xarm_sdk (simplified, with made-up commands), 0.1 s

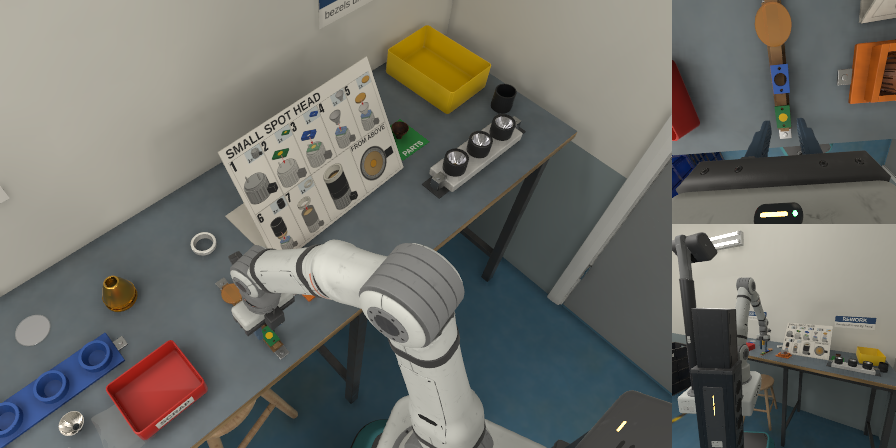R 457 -86 58, 1 0 -100, -40 -92 -1, 36. Base. Camera 134 287 1120, 24 -51 -83, -90 -43 1
arm.set_servo_cartesian([456.7, -85.7, 57.6, -179.6, -0.3, -23.3])
arm.set_gripper_position(282)
base.move(0.0, 0.0, 0.0)

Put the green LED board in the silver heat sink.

arm.set_servo_cartesian([456.3, -85.8, 54.3, -179.9, -0.6, -23.6])
base.move(-0.3, 0.0, 0.0)
